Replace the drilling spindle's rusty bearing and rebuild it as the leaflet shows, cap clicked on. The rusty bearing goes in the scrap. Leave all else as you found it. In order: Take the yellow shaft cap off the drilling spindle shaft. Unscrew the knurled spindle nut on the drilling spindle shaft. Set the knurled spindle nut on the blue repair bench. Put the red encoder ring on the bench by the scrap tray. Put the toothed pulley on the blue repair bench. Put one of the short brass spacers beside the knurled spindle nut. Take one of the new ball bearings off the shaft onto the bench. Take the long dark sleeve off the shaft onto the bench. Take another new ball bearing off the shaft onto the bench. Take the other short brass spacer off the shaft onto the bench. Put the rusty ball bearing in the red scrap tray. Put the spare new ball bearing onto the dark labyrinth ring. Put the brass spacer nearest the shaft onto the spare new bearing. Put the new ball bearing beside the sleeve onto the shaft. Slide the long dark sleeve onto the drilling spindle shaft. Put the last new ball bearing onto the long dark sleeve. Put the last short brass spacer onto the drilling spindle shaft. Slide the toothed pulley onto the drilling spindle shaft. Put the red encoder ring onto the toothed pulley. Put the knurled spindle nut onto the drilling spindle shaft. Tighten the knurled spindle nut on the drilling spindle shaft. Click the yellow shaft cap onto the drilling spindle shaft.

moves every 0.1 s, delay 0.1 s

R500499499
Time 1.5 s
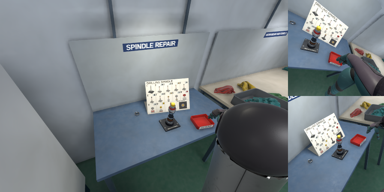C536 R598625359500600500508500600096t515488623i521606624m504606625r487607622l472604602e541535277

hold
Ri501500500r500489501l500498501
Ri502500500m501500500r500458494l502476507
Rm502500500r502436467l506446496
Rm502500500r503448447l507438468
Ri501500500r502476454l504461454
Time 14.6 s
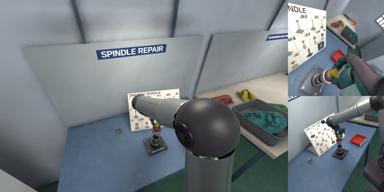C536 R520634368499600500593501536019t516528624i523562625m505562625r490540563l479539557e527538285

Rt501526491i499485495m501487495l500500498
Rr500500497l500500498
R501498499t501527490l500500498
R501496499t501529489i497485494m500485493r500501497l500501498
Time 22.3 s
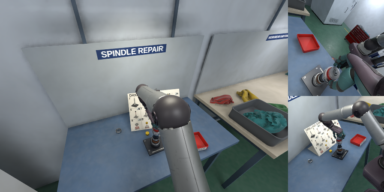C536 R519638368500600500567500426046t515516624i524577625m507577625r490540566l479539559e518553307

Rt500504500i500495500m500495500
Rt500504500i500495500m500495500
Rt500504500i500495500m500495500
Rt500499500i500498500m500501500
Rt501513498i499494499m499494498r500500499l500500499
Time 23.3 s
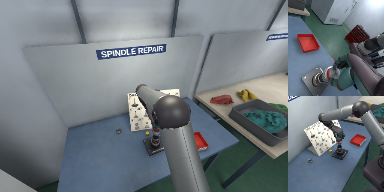C536 R519638368500600500567500426032t516523624i524570625m506571625r490540563l479539556e518553307

Ri498481494r500500497l500500498
Rt503536486r500500497l500500498
R501500499501498500500
R501500499501487500500
R501499499500473500500r500501498l500501498
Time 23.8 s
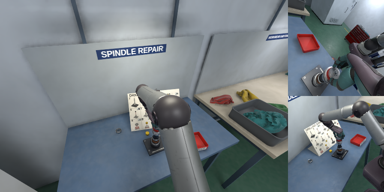C536 R520638367500600500567500426032t516522624i525569625m507571625r490540559l479540553e518553307

R501499499500458500500
R501500500500447500500
R501499500501439500500t495536486m500484493r499501499l500501499
R501499501500436500500
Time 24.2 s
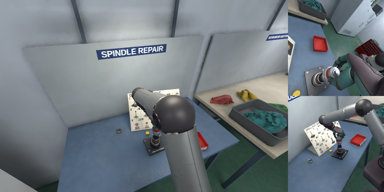C536 R520638367500600500592500461031t522523624i524570625m506569625r490541557l479541551e518548300

R501499500500436500500
R501499499500436500500m499482493r500502499
R501499498501437500500
R501499498501438500500
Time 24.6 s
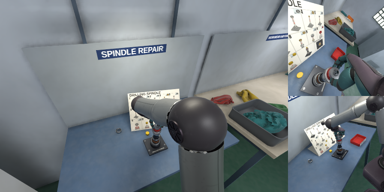C536 R520638368500600500596501529032t515522624i525569625m507570625r490541556l478541551e525539286

R502499498501442500500
R502499498500447500500
R502500498500453501500
R502500498500461501500
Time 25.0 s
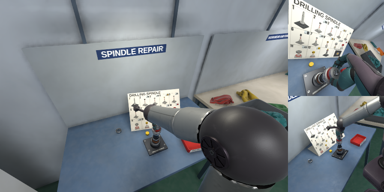C536 R519638368500600499543501590032t515522624i525569625m506571625r490543556l478541551e534535274

R503500498501467501500
R503500498501471501500
R503500499500472500500
R503500499500472500500
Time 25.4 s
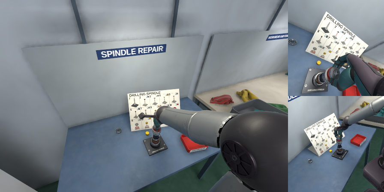C536 R519638368500600500499500600032t515523624i525569625m506571625r490543556l478541551e540534271

R503500499500471501500
R503500499500471501500e540506512
R503500500499470501500
R502500500499461501500
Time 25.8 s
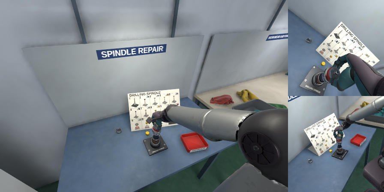C536 R519638368501600500463500593032t515522624i525569625m506571625r490543556l478541551e550535274

R502499500499450502500
R502499500499441502500
R502499500499438502500
R502499500499437502500
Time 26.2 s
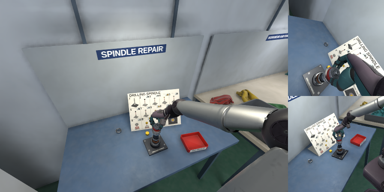C535 R519638368501600500419501559032t515522624i525568625m506570625r490543556l478541551e571542283

R502498501499437501500
R502499501499436501500
R502499501499437501500t503537486
R501499501499438501500
